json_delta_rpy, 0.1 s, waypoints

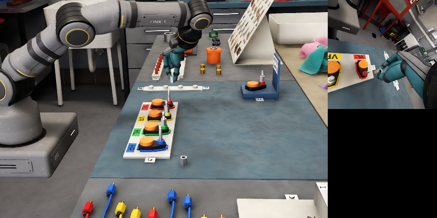R 490 135 102, 1 0 -100, -64 77 0, 2, tips 13 30 104, 13 51 105, 5 37 53. Base. Camera 574 -1055 469, -9 93 -37, 100 8 -4

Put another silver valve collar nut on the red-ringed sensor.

{"arm": {"position": {"x": -12.1, "y": 1.0, "z": -10.0}, "rotation": {"roll": -0.2, "pitch": 0.5, "yaw": 17.0}, "grip": 0.01, "thumb": {"thumb_x": 2.3, "thumb_y": 15.4, "thumb_z": -5.9}, "index": {"index_x": 2.9, "index_y": -14.3, "index_z": -5.4}, "middle": {"middle_x": 0.0, "middle_y": -0.1, "middle_z": 0.0}}, "base": {"forward": -1.0, "left": -0.5, "turn_left": 0.0}}
